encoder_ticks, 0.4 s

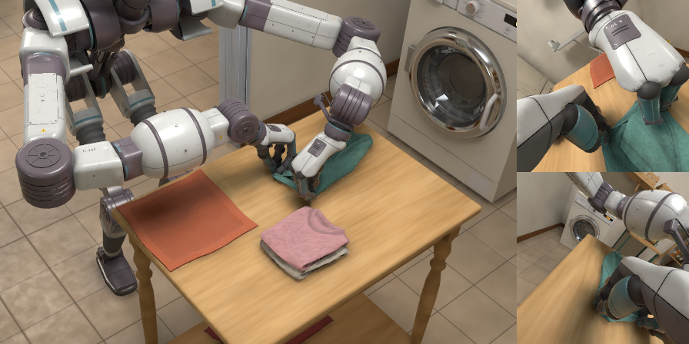R joints 119 27 -90 115 84 -48 -1, 570 173 823, 1 8 -100, 2 100 8, 0, tips 20 49 154, 30 63 155, 4 61 154. L joints 98 55 -59 108 95 -73 -33, 692 186 822, -1 5 -100, -19 98 5, 0, tips 22 -44 153, 31 -62 155, 4 -57 153. Torso joints 283. Base. Camera 1721 -694 2073, -61 43 -66, 55 83 3
3404,2360,1028,3362,2998,1496,2038,0,20,49,154,30,63,155,4,61,154,3163,2671,1382,3272,3131,1214,1674,0,22,-44,153,31,-62,155,4,-57,153,283,0,0,2048

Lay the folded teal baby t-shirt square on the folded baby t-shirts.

3416,2355,1033,3359,3014,1478,2034,0,27,88,135,28,37,142,7,49,148,3169,2670,1389,3270,3144,1204,1671,0,26,-83,136,28,-35,142,7,-48,147,283,0,0,2048
